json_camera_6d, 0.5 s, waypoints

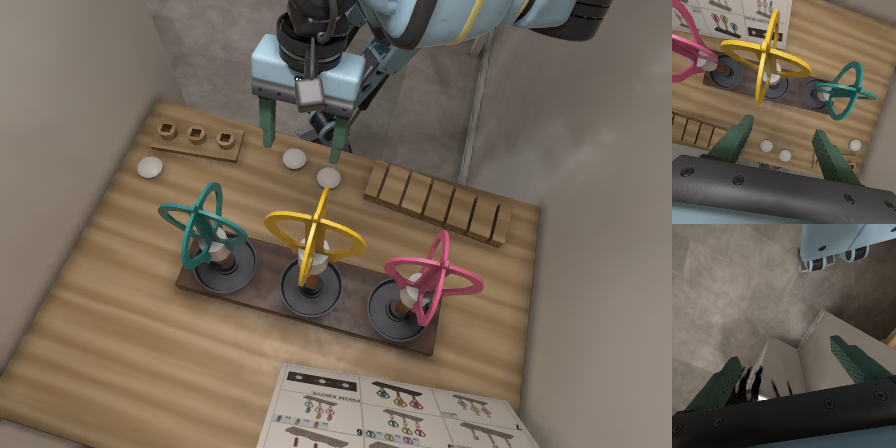R -325 -905 820, -7 38 92, 43 84 -32, 110. L -42 -100 529, -13 60 79, -97 -24 3, 74. Base. Camera 834, 7 -38 -92
{"right": {"position": [-0.325, -0.905, 0.820], "rotation": [0.899, -0.378, 0.223, 0.433, 0.844, -0.316], "gripper": 0.110}, "left": {"position": [-0.042, -0.100, 0.529], "rotation": [-0.206, 0.760, -0.617, -0.970, -0.242, 0.026], "gripper": 0.074}, "base": [0.000, 0.000, 0.000]}

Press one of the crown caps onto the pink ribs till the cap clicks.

{"right": {"position": [-0.325, -0.905, 0.820], "rotation": [0.899, -0.378, 0.223, 0.433, 0.844, -0.316], "gripper": 0.110}, "left": {"position": [-0.065, -0.140, 0.717], "rotation": [-0.204, 0.844, -0.495, -0.974, -0.225, 0.019], "gripper": 0.074}, "base": [0.000, 0.000, 0.000]}
